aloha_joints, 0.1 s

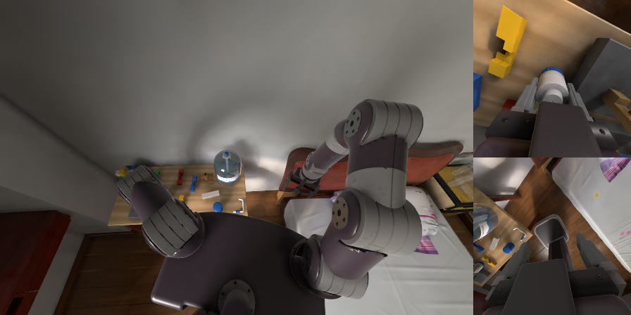R joints 0 23 30 116 -1 11 20, 355 -191 1087, 0 0 -100, -32 -95 0, 94. L joints 59 96 28 32 -2 23 149, 271 542 766, -1 2 -100, -43 90 2, 56. Torso joints 934. Base. Camera 9 13 1796, 53 12 -84, 21 -98 0
[1.023, 1.671, 0.497, 0.565, -0.039, 0.398, 2.599, 0.59, 0.003, 0.403, 0.528, 2.018, -0.015, 0.197, 0.341, 1.00, 0.934, 0.000, 0.000, 0.000]

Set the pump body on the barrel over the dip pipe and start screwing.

[1.028, 1.701, 0.472, 0.549, -0.008, 0.422, 2.566, 0.49, 0.000, 0.402, 0.526, 2.017, -0.020, 0.201, 0.350, 1.00, 0.933, 0.000, 0.000, -0.001]
